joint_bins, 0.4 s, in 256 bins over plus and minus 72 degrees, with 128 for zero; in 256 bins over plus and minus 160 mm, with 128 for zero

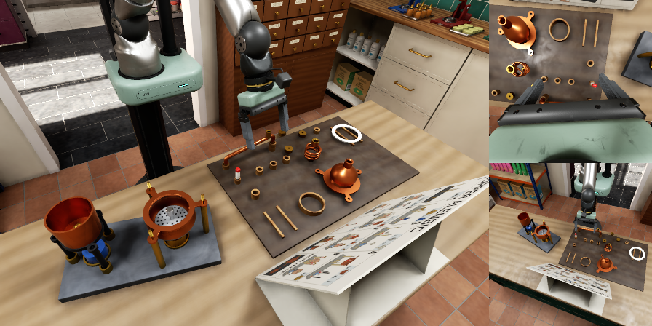R joints -23 33 -8 100 4 27 3, 620 165 164, 34 6 -94, 17 -98 0, 110. Torso joints 583. Base. Camera 1053 -181 588, -61 39 -69, 51 86 4

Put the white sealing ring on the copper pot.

113 137 128 117 125 131 137 255 128 128 128 128
